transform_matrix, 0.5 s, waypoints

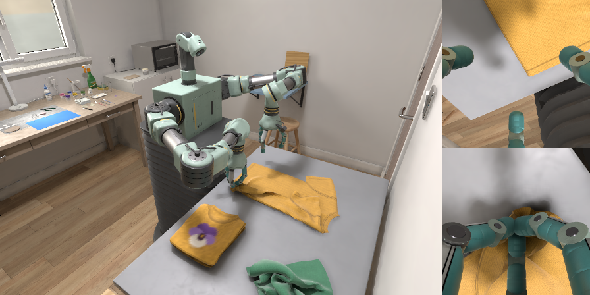R 335 -125 821, 0 -9 -100, -26 96 -9, 0, tips 0 -8 144, 7 1 142, -7 5 143. L 379 94 913, 0 0 -100, 0 -100 0, 88, tips 0 52 146, 45 -26 147, -45 -26 146. Base. Camera 789 -846 1483, -50 71 -50, 82 57 -2
right matrix: -0.967 -0.256 0.000 0.335 -0.255 0.963 -0.092 -0.125 0.023 -0.089 -0.996 0.821; gripper: 0.000; thumb: 0.000 -0.008 0.144; index: 0.007 0.001 0.142; middle: -0.007 0.005 0.143
left matrix: 1.000 0.001 0.001 0.379 0.001 -1.000 0.000 0.094 0.001 0.000 -1.000 0.913; gripper: 0.088; thumb: 0.000 0.052 0.146; index: 0.045 -0.026 0.147; middle: -0.045 -0.026 0.146
base: 0.000 0.000 0.000

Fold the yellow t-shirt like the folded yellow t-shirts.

right matrix: -0.967 -0.256 -0.005 0.334 -0.253 0.959 -0.126 -0.121 0.037 -0.120 -0.992 0.826; gripper: 0.015; thumb: 0.000 0.010 0.132; index: -0.016 -0.009 0.125; middle: 0.016 -0.009 0.125
left matrix: 1.000 0.027 0.000 0.416 0.027 -1.000 0.001 0.103 0.000 -0.001 -1.000 0.906; gripper: 0.076; thumb: 0.000 0.048 0.146; index: 0.040 -0.023 0.147; middle: -0.040 -0.023 0.146
